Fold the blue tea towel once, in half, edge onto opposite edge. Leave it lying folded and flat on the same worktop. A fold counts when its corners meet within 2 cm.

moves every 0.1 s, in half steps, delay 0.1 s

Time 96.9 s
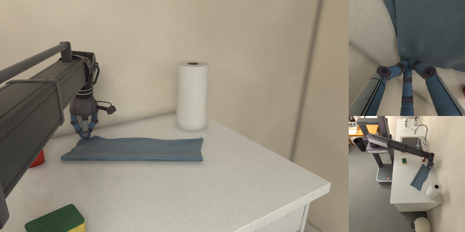C522 R427596459488597522433508426000t500496648i505504649m495504648e436537423

R497468480544502508500
R496462477544502511500
R495462477539500512500
R494466481531500510500t500500499i499498497m501497498
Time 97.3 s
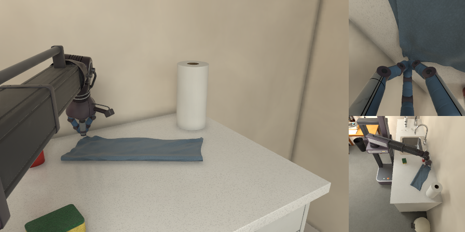C522 R426591456484588544431522431000t500496648i505504649m495505648e437536406

R496476486521500507500t500499499m501498498
hold
Rt500507496i490494494m509494495
Rt500508495i489493493m511494493
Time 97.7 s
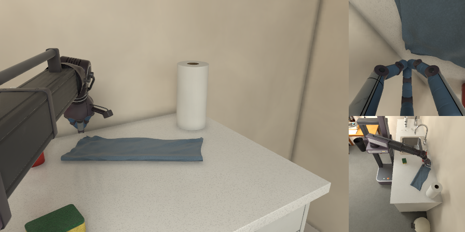C522 R425587454481582554431527433000t500493648i507505648m493505648e439536396

R500498500t500505497i493496496m506496496
hold
R502500501499500502500m506496497
R505506503495504502500t500504498
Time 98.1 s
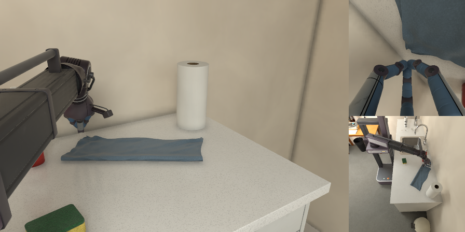C522 R425587454480582554430527434000t500494647i506504648m494504647e439536396

R512514507486510501500
R519522511478516502500
R522528514471520502500m506497496
R520530513467524502500
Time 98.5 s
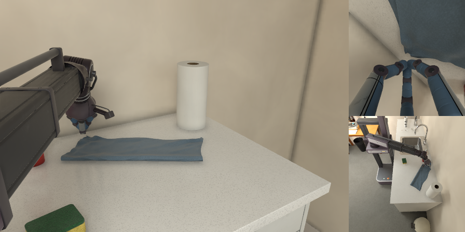C522 R427589455482586549427521436000t500493647i506504648m494504648e440536399

R514528512465526501500
R509526512466526500500m506497497
R506524510465524497500i494497496
R503524511464516491500
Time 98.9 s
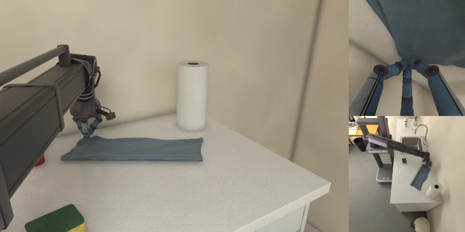C522 R430594457487593534418509444000t500493647i506504648m494505647e439536410

R501522510461510488500
R497518510460504485500
R498512508460502485500
R496508507467500489500t500512495i484491492m513492493
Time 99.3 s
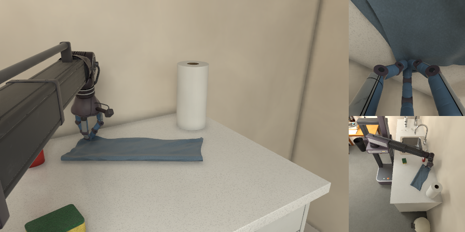C522 R430597458495599514415503447000t500494647i507505648m494505647e436536422

R497504505475500491500t500524486i470483478m527484479
R498500504485500494500t500533476i460477461m537478463
Rt500533475i460476459m538477461
hold
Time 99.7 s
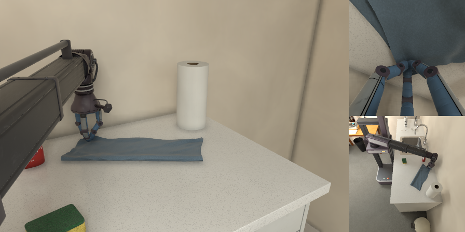C522 R430598458500600501415500447000t500496647i505505648m495505647e432537432

hold
Rt500533476i460475459
hold
Ri460475458
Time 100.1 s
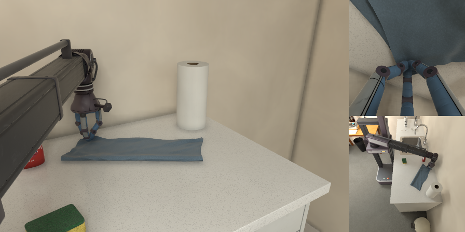C522 R430598458500600500415500447000t500497647i505505649m495505647e432536433

hold
Rm538476461
R500502500
R501504498
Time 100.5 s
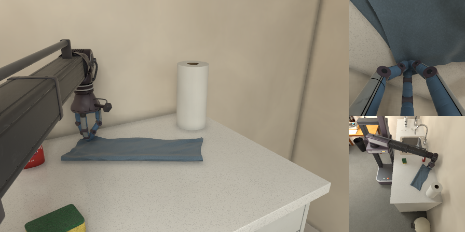C522 R430598458500600500415500447000t500497647i505505649m495505648e432536433

R500506500
hold
R500504500
hold
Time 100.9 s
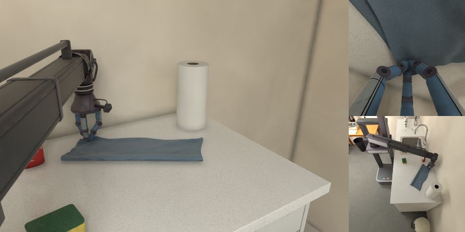C522 R430598458500600500415500447000t500497647i504505648m494504648e432537433

hold
R499504502t500532476i462476461m537478463
R496504503t500519485i474483476m525484477
R495504504t500498496i497496493m504497494
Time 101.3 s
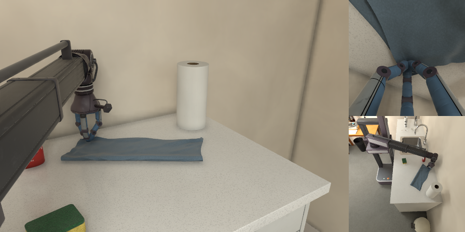C522 R430598458500600501415500447000t500496647i504505648m494504648e432537433

R495504504t500486499i511504498m491505499
R495502504t500486500i512506499m489506500
Rt500486502i512507501m488507502
Rt500489502i510506501m489506502
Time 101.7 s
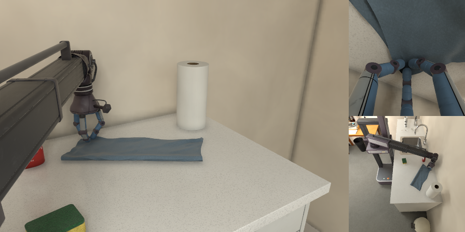C522 R429599459500600500415500447013t500485645i513507645m488507645e431537434

Ri503502501
Rt500501500i495498499m503499499
Rt500513495i483490492m517491492
Rt500523488i472484481m529484481
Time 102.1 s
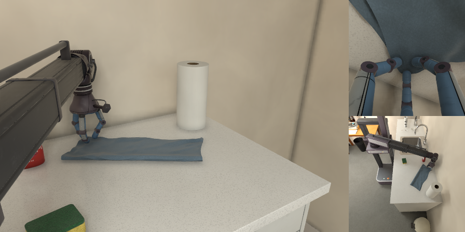C522 R429599459500600500415500447020t500481645i515509645m485509645e431537434

Rt500525485i471483476m530483476
Rt500490505i510507506m489507506
Rm489507507
R500500500t500485505i514510506m485509506
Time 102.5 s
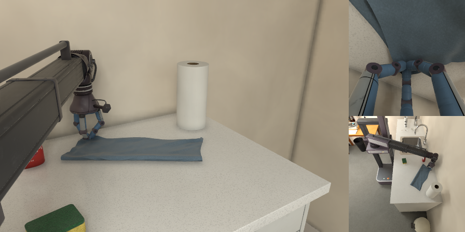C522 R429599459500600500415500447004t500488643i508504642m492504642e431537434

R497500501t500487502i513508503m487508503
Rt500488501m488507501
R496500503t500490501i507504501m490506501
Rt500492501i506503501m492505501
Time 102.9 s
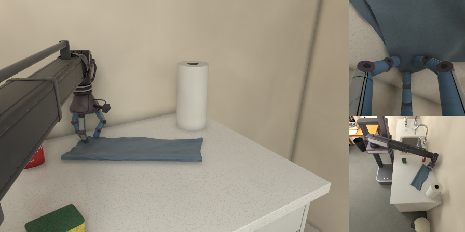C522 R429599459500600500415500447034t500475646i521512646m478512646e431537434

Ri506504501m499501501
R499500502t500497501i501501500m501500500
Rt500508498i489494496m512493496
Rt500518493i478488489m523487488
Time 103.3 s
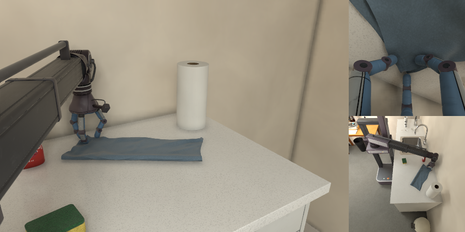C522 R428599459500600500415500447040t500471646i523512646m475514647e430537434

Rt500524490i472484483m528484483
Rt500514494i484491491m516491491
Rt500501501i496499501m503499501
Rt500497503i500502503m499502503
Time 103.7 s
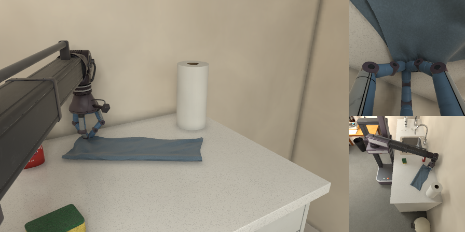C522 R428599459500600500415500447001t500489639i507501638m492503639e430537434

Rt500496504i501503503m499503503
Rt500499503i500502503m500502503
Ri500501503m500501503
Rt500500501i500501502m499500502
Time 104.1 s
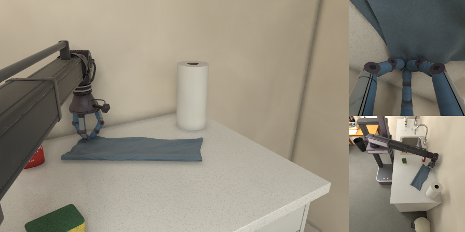C522 R428599459500600500415500447007t500486644i508504643m490506643e430537434

Rt500499501
Ri501501501m499501501
Rt500499501m498501501
Rt500502500i499499500m501499500
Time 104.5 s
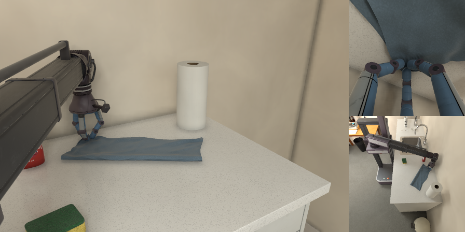C522 R428599459500600500415500447008t500486645i508505645m489506645e430537434

Rt500511495i487492492m513492492
Rt500520488i475486480m525486481
Rt500524484i470483472m531483473
hold
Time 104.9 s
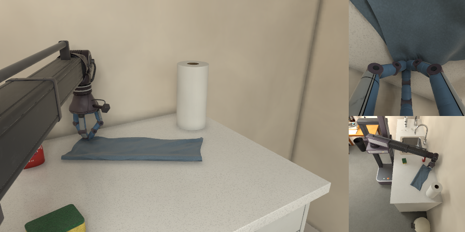C522 R428599459500600500415500447000t500492643i505502643m491503643e430537434

hold
hold
hold
hold
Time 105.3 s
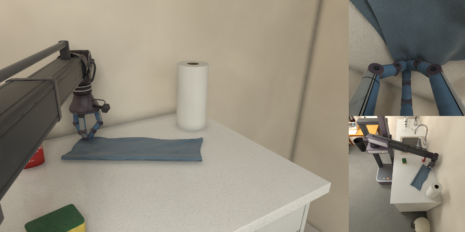C522 R428599459500600500415500447000t500493643i505502643m492504643e430537434

R501498498507500504500
R500498496515500506500
R502496492526500510500
R501492489534500512500
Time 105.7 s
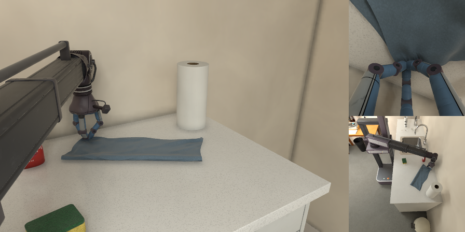C522 R428599459498600505415501447000t500493643i505502643m492504643e431537432

R501486487540500515500
R499480486540500515500
R500474484541500516500
R500470484541500516500
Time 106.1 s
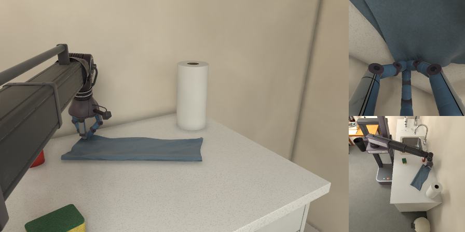C522 R428597458491596525415506448000t500493643i505502643m492504643e435537419

R499464481542500514500
R498462478540500515500
R497464480534500512500
R498470483526500510500
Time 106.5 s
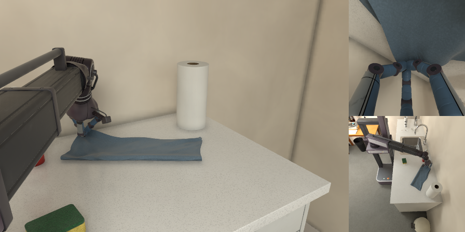C522 R427591455483587546414510449000t500493643i505502643m492504643e439537404

hold
hold
hold
hold
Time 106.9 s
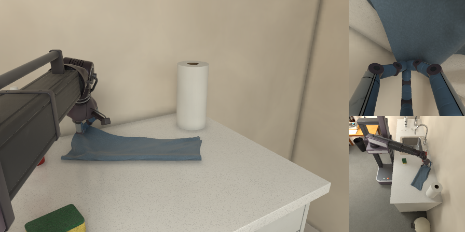C522 R427588454481582553414512450000t500493643i505502643m492504643e441537396

hold
R500508500495500497500
R499516502487500495500
R497528505477500492500
